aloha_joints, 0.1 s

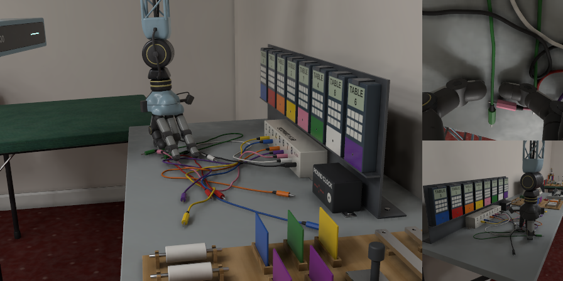R joints -25 55 -3 125 24 0 56, 509 171 3, 3 -4 -100, 56 -83 5, 15, tips 0 -20 157, 30 119 162, 0 18 160, -30 125 156. Torso joints 627. Base. Camera 704 -1193 411, -5 96 -27, 100 4 -3
[-0.440, 0.956, -0.054, 2.182, 0.415, -0.006, 0.975, 0.10, 0.000, -0.020, 0.157, 0.030, 0.119, 0.162, 0.000, 0.018, 0.160, -0.030, 0.125, 0.156, 0.627, 0.000, 0.000, 0.000]

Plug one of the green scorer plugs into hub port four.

[-0.444, 0.961, -0.057, 2.180, 0.416, -0.007, 0.976, 0.05, 0.000, -0.016, 0.158, 0.030, 0.124, 0.156, 0.000, 0.014, 0.160, -0.030, 0.125, 0.157, 0.627, 0.000, 0.000, 0.000]
